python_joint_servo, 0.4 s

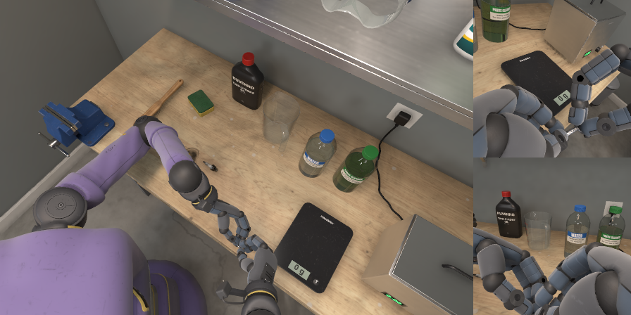R joints 98 15 -72 91 -89 56 -131, 493 105 204, -37 49 -79, 78 63 2, 0, tips 18 32 106, 26 46 107, 7 46 107. L joints 73 54 -44 129 78 -77 108, 466 134 179, -9 -81 -58, -89 -20 42, 0, tips 28 -47 100, 26 -62 109, 7 -62 109. Torso joints 271. Camera 462 3 891, 7 45 -89, 99 -17 -1
right.servo_j([1.708, 0.268, -1.249, 1.592, -1.557, 0.980, -2.287])
right.gripper.move(0.000)
right.move_thumb(0.018, 0.032, 0.106)
right.move_index(0.026, 0.046, 0.107)
right.move_middle(0.007, 0.046, 0.107)
left.servo_j([1.281, 0.934, -0.763, 2.257, 1.366, -1.341, 1.888])
left.gripper.move(0.000)
left.move_thumb(0.028, -0.047, 0.100)
left.move_index(0.026, -0.062, 0.109)
left.move_middle(0.007, -0.062, 0.109)
torso.move(0.271)

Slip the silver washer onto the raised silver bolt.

right.servo_j([1.777, 0.234, -1.287, 1.580, -1.592, 1.049, -2.271])
right.move_thumb(0.018, 0.041, 0.102)
right.move_index(0.026, 0.041, 0.104)
right.move_middle(0.007, 0.044, 0.105)
left.servo_j([1.279, 0.937, -0.762, 2.257, 1.367, -1.340, 1.886])
left.gripper.move(0.001)
left.move_thumb(0.029, -0.058, 0.093)
left.move_index(0.026, -0.054, 0.107)
left.move_middle(0.007, -0.054, 0.107)
